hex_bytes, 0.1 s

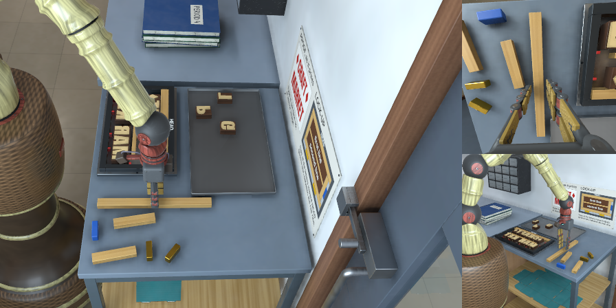R -105 1155 794, 0 100 0, -7 0 100, 35. Base. Camera 1197, 7 77 64, 100 -9 0

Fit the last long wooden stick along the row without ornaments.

805800826800800800BBB800800800
